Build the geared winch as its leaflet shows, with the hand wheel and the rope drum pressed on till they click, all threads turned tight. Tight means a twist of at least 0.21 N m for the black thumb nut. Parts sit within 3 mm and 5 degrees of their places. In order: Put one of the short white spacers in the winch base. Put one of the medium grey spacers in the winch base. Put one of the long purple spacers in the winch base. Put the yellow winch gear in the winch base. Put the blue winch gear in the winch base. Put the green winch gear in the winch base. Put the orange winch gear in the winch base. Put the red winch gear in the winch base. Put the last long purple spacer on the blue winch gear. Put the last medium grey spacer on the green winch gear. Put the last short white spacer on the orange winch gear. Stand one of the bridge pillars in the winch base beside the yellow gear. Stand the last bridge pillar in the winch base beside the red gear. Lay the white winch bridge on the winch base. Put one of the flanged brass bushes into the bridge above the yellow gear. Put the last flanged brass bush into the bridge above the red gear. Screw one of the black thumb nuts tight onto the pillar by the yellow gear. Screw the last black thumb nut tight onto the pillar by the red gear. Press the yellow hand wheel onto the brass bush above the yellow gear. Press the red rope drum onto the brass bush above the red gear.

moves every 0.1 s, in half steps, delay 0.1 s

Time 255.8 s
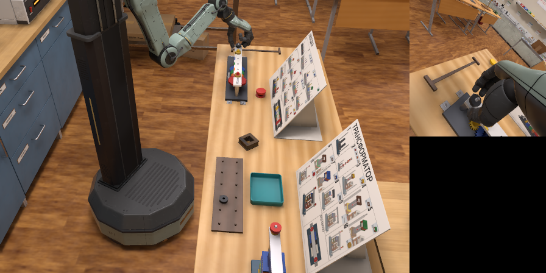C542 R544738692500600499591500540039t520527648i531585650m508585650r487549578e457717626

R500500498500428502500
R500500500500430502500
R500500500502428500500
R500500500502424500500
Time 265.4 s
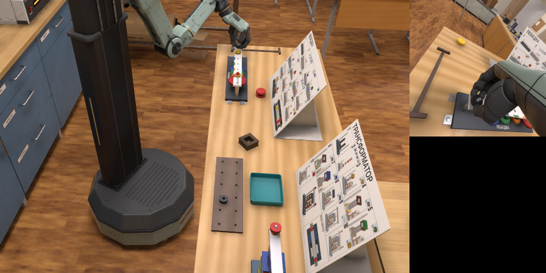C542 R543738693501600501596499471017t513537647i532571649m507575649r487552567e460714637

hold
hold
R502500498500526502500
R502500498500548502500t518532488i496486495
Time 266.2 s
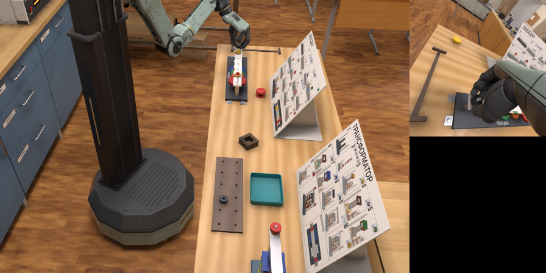C542 R543738693501600501588500453018t513537647i532572649m508576649r487552567e462712641

R499500496500508502500
R500500498500530502500
R500500498500548502500
R500500498498536502500
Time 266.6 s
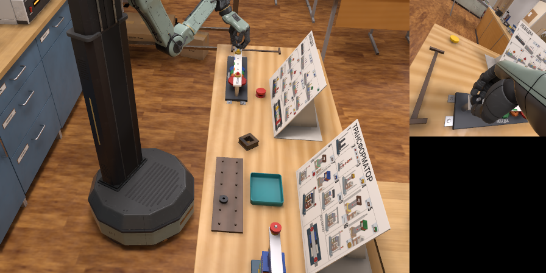C542 R544738693501600502581500441018t514537648i532572649m508576650r487552567e465710645

hold
Rt499516493i497489495m499481491
Rt488511496i499488496m500484494
Rt492509497i499489496
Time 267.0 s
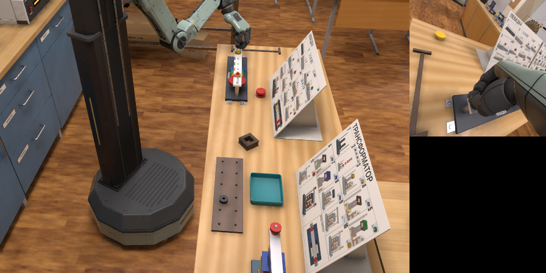C542 R545738692501600501574500433000t536558641i529568648m507571648r487552567e466709646

R486498502t492498502i500497499m500493497r500499503
R486498502t490479507i501509501m500506500r500498506
Rt488468508i501518502m500514501r500497510
Rt487465508i501518502m501515501r500498509
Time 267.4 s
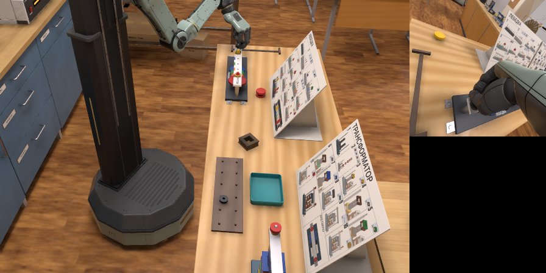C542 R545738693501600501574500432000t534558641i530572649m508574649r487550572e467708647

Rt485463506r500499506
Rt485475501
R502502500t495496500m500501500
Rt500506500m500499500
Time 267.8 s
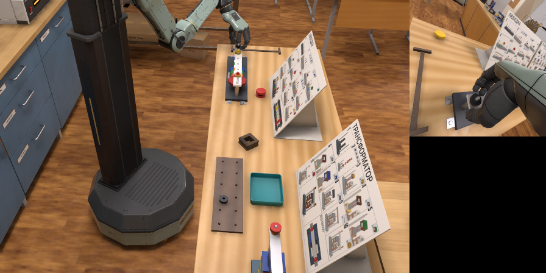C542 R543738693501600501574500433051t517517649i531586650m508587650r487548579e466709647

R502500498t503509500
R502500498
Rt501502500
Rt501501500
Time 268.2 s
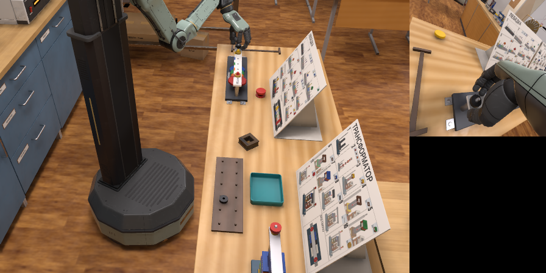C542 R544738692500600501574500433042t519525648i531587650m508586650r487548579e466709646

hold
hold
R497474482i500499500
R496454462500498500500t501505499i500496499m500497499r500500499
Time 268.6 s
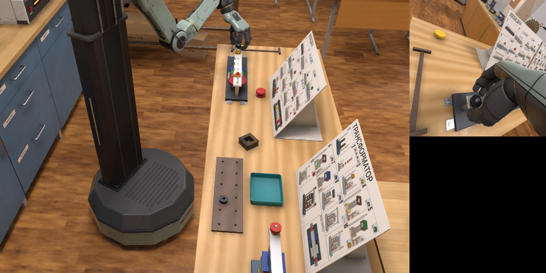C542 R544738692500600501574500433041t519526649i531587650m508586650r487548579e466709646

R493460432500496500500t500501500i500498500m500499500r500500501
R488476405500496500500t500503500i500498500m500498500r500501500
R486486393500496500500t500499500i500501500m500501500r500500501
R487490395498496500500t500499500
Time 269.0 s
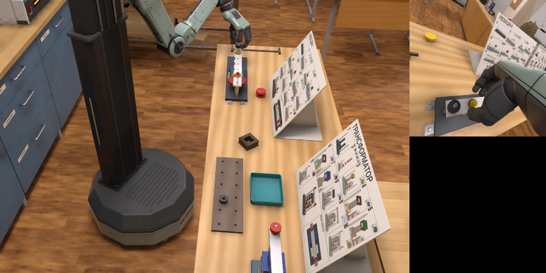C542 R542730675501600502576501435036t520529648i531584650m508584650r487549580e462714635

R489494394498494500500i500501500
R489494394498494500500
R486494393498496500500
R487494395498496500500
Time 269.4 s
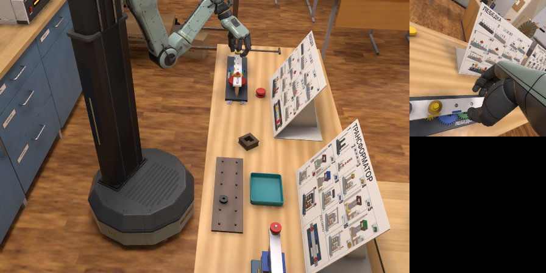C542 R540728655500600502579501438039t520527648i531585650m508585649r487548580e456718625

R487494395498496500500
R489494394498496500500
R489494396498494500500
R489494396
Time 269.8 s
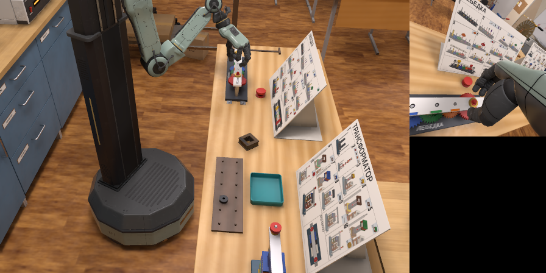C542 R537727631500600502581501441039t520527648i531585650m508585649r487548580e447720615

R487494397498496500500
R487494399498496500500
R488494403498496498500
R488496405498496498500
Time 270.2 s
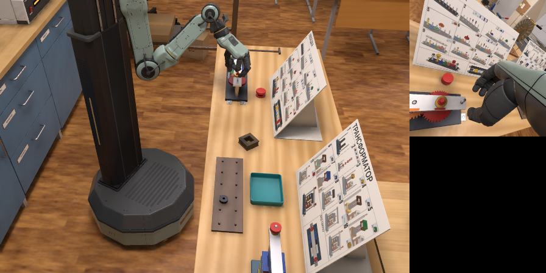C542 R534725605499600502583501445039t520527648i531585650m508585649r487548580e439721609

R489494407498496500500
R489494407498496500500
R491496406498496498500
R491496406498496500500
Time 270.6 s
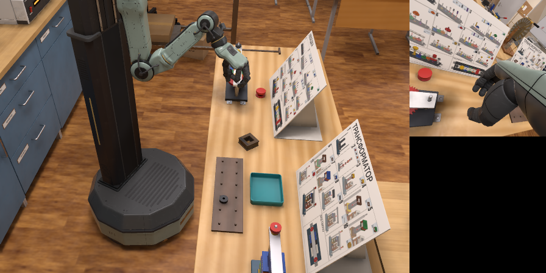C542 R532724587500600502585501448039t520527648i531585650m508585649r487548580e438721608

R488494405498496500500
R488494403498496500500
R490494400498496500500
R489494396498496500500
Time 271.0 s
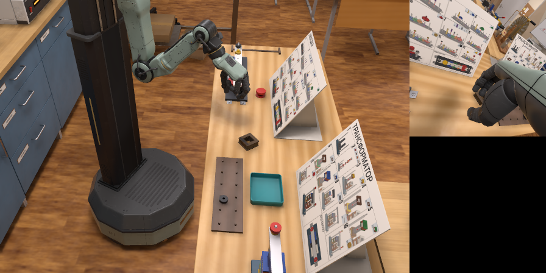C542 R529723563500600502587501451039t520527648i531585650m508585649r487548580e444721603

R487492395498496500500
R487492395498496500500
R489494394498496500500
R489494396498496500500
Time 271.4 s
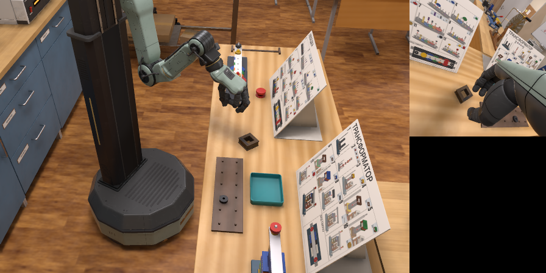C542 R526721540499600501589501455039t520527648i531585650m508585649r487548580e451719592

R487492397498496500500
R487492395498496500500
R487494395498494500500
R487494395498494498500
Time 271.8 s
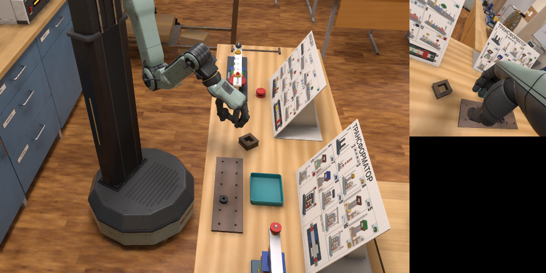C542 R524720519499600501591501458039t520527648i531585650m508585649r487548580e455715581

R489494394498496498500
R489496394498496500500
R487500397498496500500
R487510399498496500500
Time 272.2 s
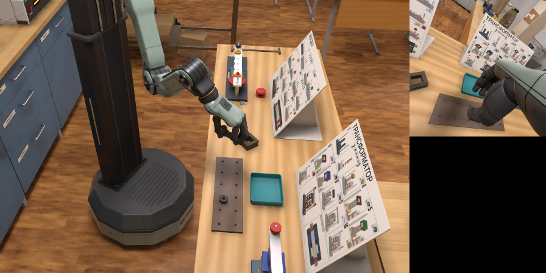C542 R521719495499600501593501462039t520527648i531585650m508585649r487548580e458709565

R490524400498496500500
R489544409496496499500
R491562420496496499500
R492578440
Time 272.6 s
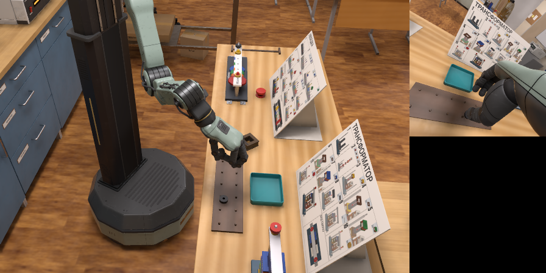C542 R519725473499600501594501466039t520527648i531585650m508585649r487548580e459700552

R495586460498498500500
R499582480
R501566494
R500538500
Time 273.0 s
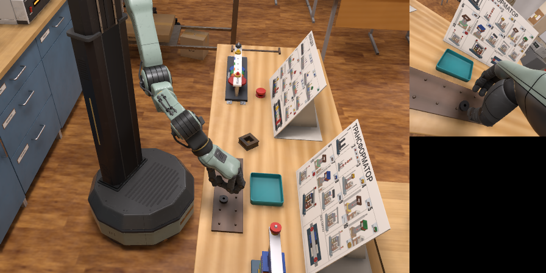C542 R517742463499600501595501468039t520527648i531585650m508585649r487548580e458697547

hold
R502500502498498498500
hold
R500500502
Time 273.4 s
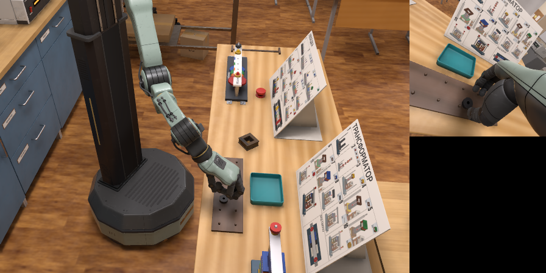C542 R517747463500600500595500468039t520527648i531585650m508585649r487548580e458698548

R500504502
R504518501
R509530503
R506534501
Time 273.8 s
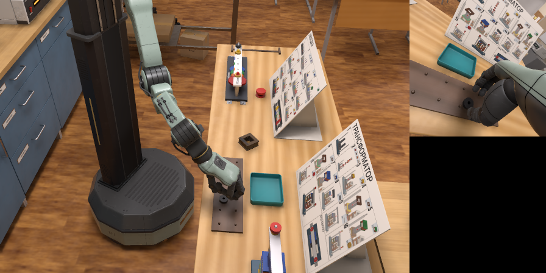C542 R518749463500600500595500468039t520527648i531585650m508585649r487548580e458698548

R502530500t500501500i500498500m500499500
R500524500t500504500i500495500m500496500
R500516500
R500508500t500503500i500495500m500496500
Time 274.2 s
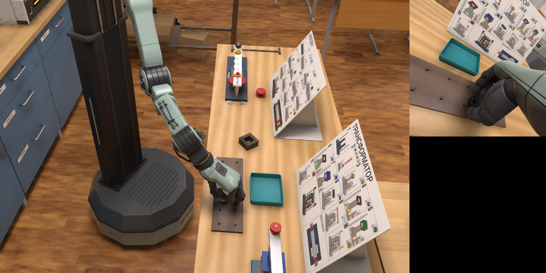C542 R518755463500600500595501468036t520529648i531583650m508584649r487548580e458698548

R500502500t500503500i500495500m500496500
Ri500495500m500496500
Rt500503500i500495500m500496500
Rt500503500i500499500m500496500
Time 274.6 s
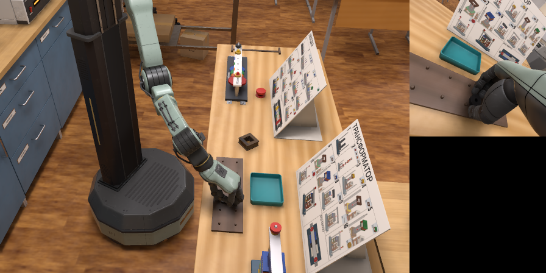C542 R518756463500600500595500468026t520532648i531576650m508578649r487548580e458698549

Rt500499500m500496500
Rm500496500
Rt500501500i500498500m500501500
Rt501509498i499495499m500499499r500500498
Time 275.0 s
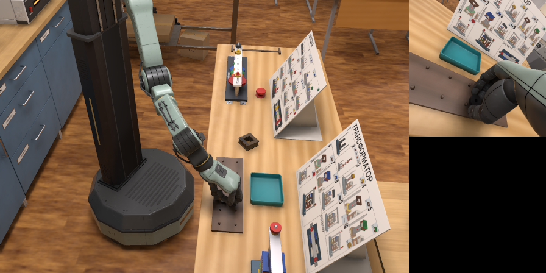C542 R518756463500600500595500468024t520531649i531576650m508574650r487548580e458698549

Rt501513498i499494499m500498499r500500496
R498500502t501509498i499496498
Rt501509498i499494498m499496499r500500496
Rt501510498i499493498m499495498r500500497
